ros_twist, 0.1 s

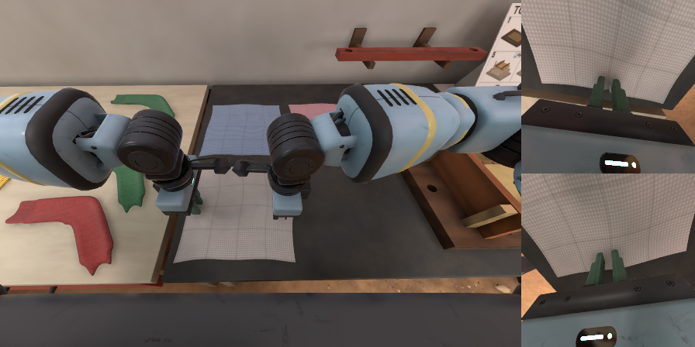R 402 -48 14, 0 -1 -100, 100 -2 0, 14. L 410 153 14, 0 0 -100, -100 1 0, 15. Base. Head 0 55. Camera 227 0 406, 57 0 -82, 0 -100 0

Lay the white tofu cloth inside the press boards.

right_twist: {linear: {x: 0.000, y: 0.000, z: 0.000}, angular: {x: 0.00, y: 0.00, z: 0.00}}
right_gripper: {position: 0.014}
left_twist: {linear: {x: 0.000, y: 0.000, z: 0.000}, angular: {x: 0.00, y: 0.00, z: 0.00}}
left_gripper: {position: 0.014}
cmd_vel: {linear: {x: 0.000, y: 0.000}, angular: {z: 0.00}}
head: {pan: 0.00, tilt: 0.00}
